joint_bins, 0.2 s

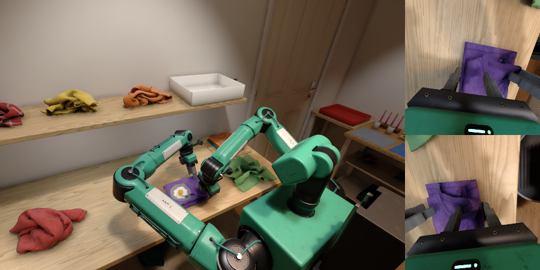R joints 117 1 -100 112 -81 86 19, 422 77 46, 28 -16 -95, -96 1 -29, 49. L joints 104 26 -99 89 121 -90 -33, 559 68 47, -31 -12 -94, -95 10 29, 51. Torso joints 390. Base. Camera -108 519 757, 69 -51 -51, -56 -82 7

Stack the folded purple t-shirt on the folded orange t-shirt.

127 128 127 128 126 127 129 113 127 128 128 129 127 129 128 118 128 128 128 128
